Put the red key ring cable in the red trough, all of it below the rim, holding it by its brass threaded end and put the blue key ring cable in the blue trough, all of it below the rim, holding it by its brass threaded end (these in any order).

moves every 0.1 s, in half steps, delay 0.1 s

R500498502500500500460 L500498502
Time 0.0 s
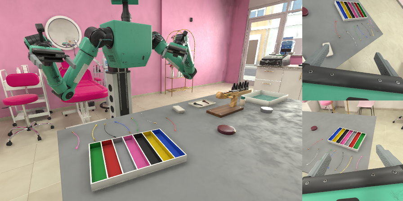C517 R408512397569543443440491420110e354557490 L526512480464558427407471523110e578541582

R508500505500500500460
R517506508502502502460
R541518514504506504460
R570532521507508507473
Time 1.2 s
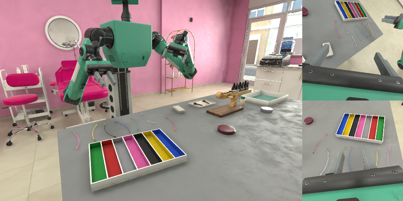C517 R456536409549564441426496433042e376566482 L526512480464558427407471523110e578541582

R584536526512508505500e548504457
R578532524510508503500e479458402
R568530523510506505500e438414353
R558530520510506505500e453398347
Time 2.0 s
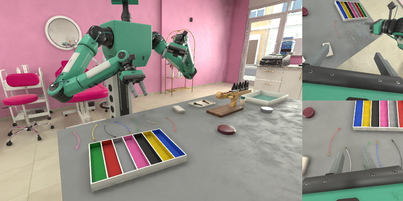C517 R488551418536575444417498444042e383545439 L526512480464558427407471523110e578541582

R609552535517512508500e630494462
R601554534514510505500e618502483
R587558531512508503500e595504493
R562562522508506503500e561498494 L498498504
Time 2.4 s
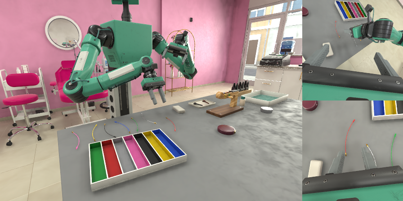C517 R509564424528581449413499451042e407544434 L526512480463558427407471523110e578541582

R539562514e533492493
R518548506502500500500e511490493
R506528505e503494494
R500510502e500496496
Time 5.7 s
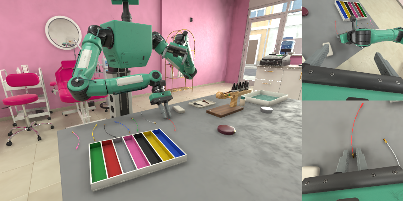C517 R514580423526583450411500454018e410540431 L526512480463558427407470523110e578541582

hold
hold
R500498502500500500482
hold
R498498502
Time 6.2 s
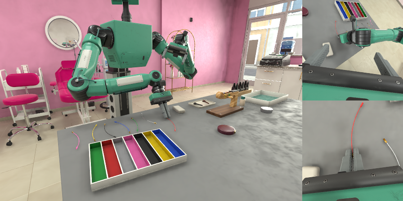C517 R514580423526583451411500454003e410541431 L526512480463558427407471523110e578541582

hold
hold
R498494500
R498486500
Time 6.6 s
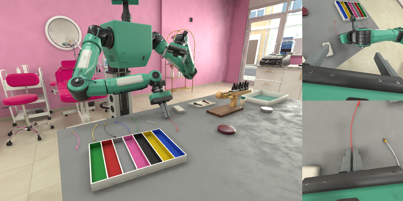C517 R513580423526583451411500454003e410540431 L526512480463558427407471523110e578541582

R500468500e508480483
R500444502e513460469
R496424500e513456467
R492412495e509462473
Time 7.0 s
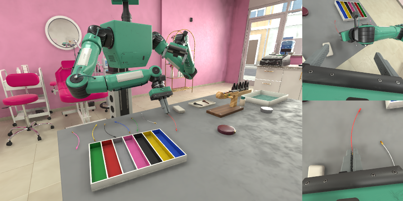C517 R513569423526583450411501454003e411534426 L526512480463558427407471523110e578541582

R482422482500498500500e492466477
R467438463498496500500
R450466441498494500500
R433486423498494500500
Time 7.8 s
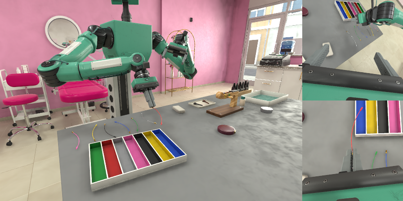C517 R491558397530582452415500447003e383518420 L526512480463558427407471523110e578541582

R419506406498492498500e413444508
R419506408498492500500
R419506406498492500500
R421508408500492500500
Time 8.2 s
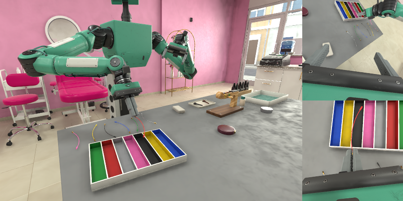C517 R474559377533582453418500442003e366507423 L526512480463558427407471523110e578541582

R426506414500492498500
R435504425498492500500
R451502445
R471500467498498500500
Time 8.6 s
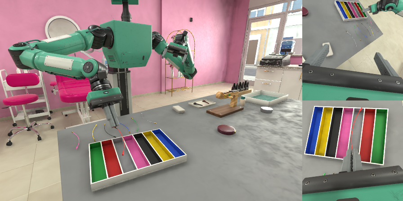C517 R460560361536581454421500438003e358501425 L526512480463558427407471523110e578541582

R487498487
hold
R498498502
hold
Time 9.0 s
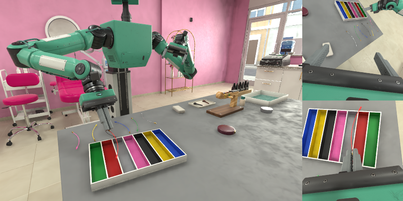C517 R458560359536581454421500438003e357500425 L526512480463558427407471523110e578541582

hold
hold
R502496504
R504496504
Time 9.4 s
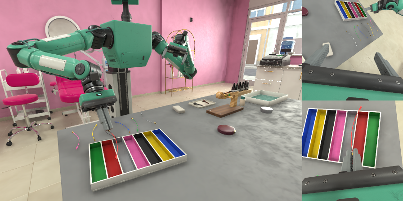C517 R458561359536581454421500438003e357500426 L526512480464558427407471523110e578541582

R504498504
R502498504
hold
hold
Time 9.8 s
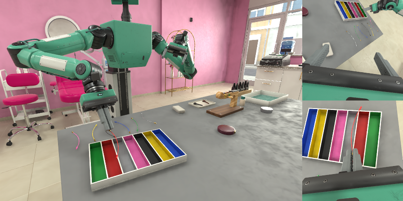C517 R459561360536581454421500438003e357501425 L526512480464558427407471523110e578541582

hold
hold
hold
hold
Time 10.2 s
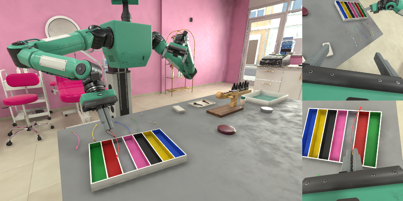C517 R459561360536581454421500438003e357501425 L526512480464558427407471523110e578541582

hold
hold
hold
hold
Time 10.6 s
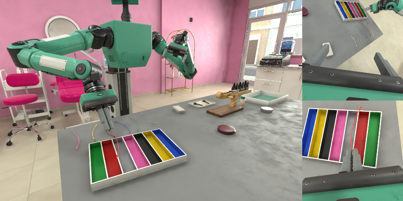C517 R459561360536581454421500438003e357501425 L526512480464558427407471523110e578541582

hold
hold
hold
hold
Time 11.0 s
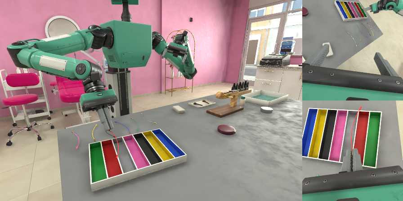C517 R459561360536581454421500438003e357501425 L526512480464558427407471523110e578541582

R496500500
R492508495500502500500
R489522493
R490538495500502500500
R492550497
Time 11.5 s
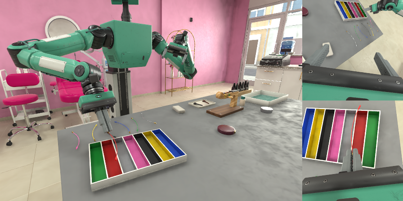C517 R457564358536581454421500439003e357502426 L526512480464558427407471523110e578541582

R498552502
R500546502
R502534502
R500522502
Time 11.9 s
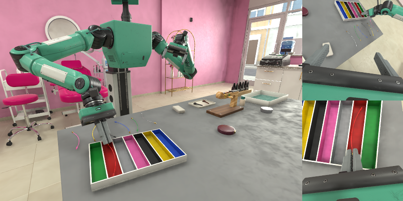C517 R456575358536581454421500439003e359506426 L526512480464558427407471523110e578541582

R500512504
hold
hold
hold
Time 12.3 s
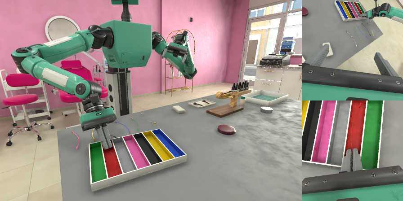C517 R456577358536581454421500439003e359507426 L526512480464558427407471523110e578541582

hold
hold
hold
R500496502
hold
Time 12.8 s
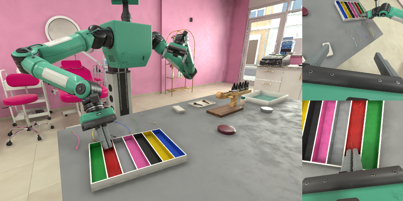C517 R456577358536581454421500439003e359507426 L526512480464558427407471523110e578541582

hold
hold
hold
hold
hold
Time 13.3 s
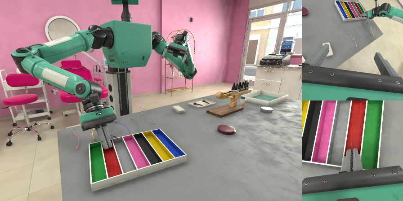C517 R456577358536581454421500439003e359507426 L526512480464558427407471523110e578541582

R500496502500500500510
R500496502500500500506
hold
R500490502
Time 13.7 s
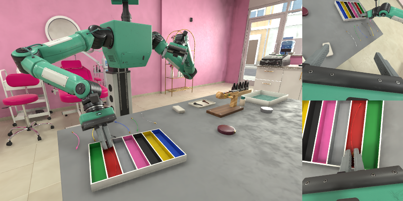C517 R456577358536581454421500439008e359507426 L526512480464558427407471523110e578541582

R500478502
R502456502
R503438506500502500500
R506434519500506502500
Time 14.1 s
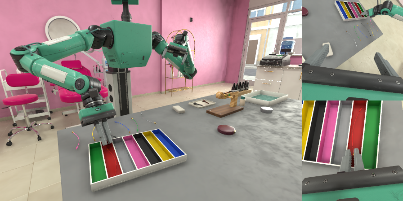C517 R457569358535581454420500439008e358504426 L526512480463558427407471523110e578541582

R514444538502512502500
R528464563502522502500
R540486584502530500534
R547502599502534500500
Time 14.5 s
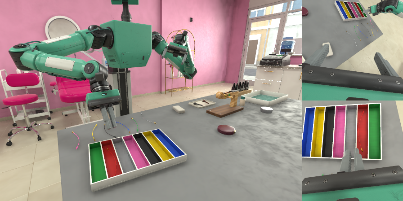C517 R462562369528582450413500451017e360505425 L526512480464558427407471523110e578541582

R546508601502534502500
R540522588502528502500
R531536571502520500500e548548499
R520550546502512500500e534538503
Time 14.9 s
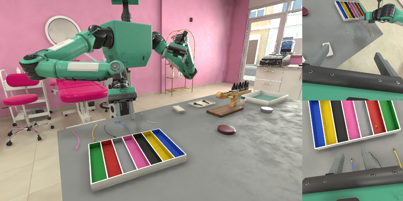C517 R470567387517583447405500470042e369516425 L526512480463558427407471523110e578541582

R511552527e522530506
R505540515
R503520508
R501508506
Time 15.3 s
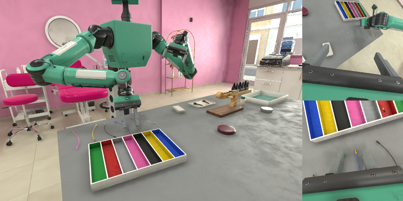C517 R472575390516583447404500472042e372520426 L526512480463558427407471523110e578541582

hold
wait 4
R498498502
hold
hold
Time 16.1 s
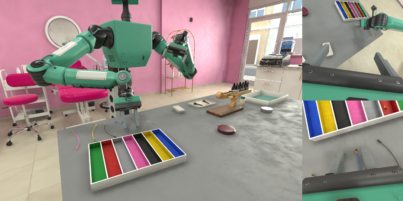C517 R472576391516583447404500472042e372520426 L526512480463558427407471523110e578541582

R500498502500500500476
R498500498
R496502496
R497504494
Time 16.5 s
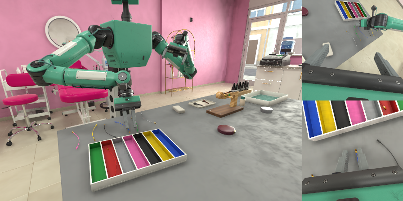C517 R472576390515583447404500472018e372520426 L526512480463558427407471523110e578541582

R497504494498502500500
R497502494
R497502494
R496504496
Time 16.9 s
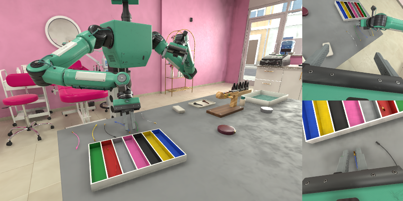C517 R471577389515583446404500473018e372521426 L526512480463558427407471523110e578541582

R496504498
R498504498
R500506500
R500510502
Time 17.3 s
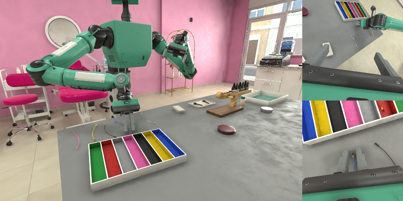C517 R471579387515583446404500473018e371521426 L526512480463558427407471523110e578541582

R500510502
R500498502
hold
hold
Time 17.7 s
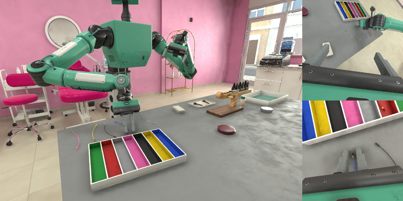C517 R471579388515583446404499473018e372521426 L526512480463558427407471523110e578541582

hold
hold
hold
R498498502500500500482
hold
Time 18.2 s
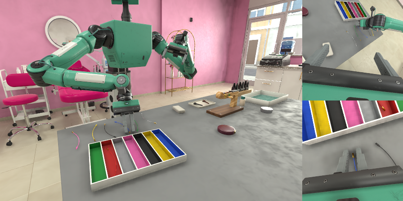C517 R471579388515583446404500473017e371521426 L526512480463558427407471523110e578541582

hold
hold
R502496502
R502490502
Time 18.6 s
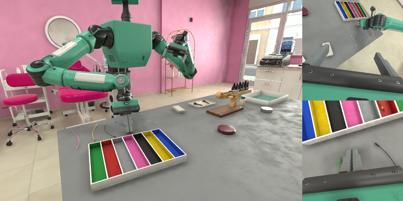C517 R471579388515583446404500473003e371521426 L526512480463558427407471523110e578541582

R500480502
R498458502
R498436500
R502418498
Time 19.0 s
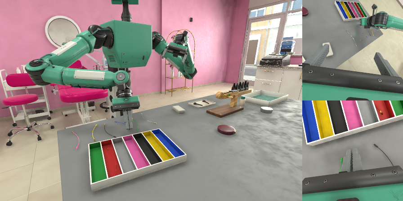C517 R471571388515583446404500473003e371518425 L526512480463558427407471523110e578541582

R507412493
R522424476498504500500
R542446460498506500500
R564474440496510500500
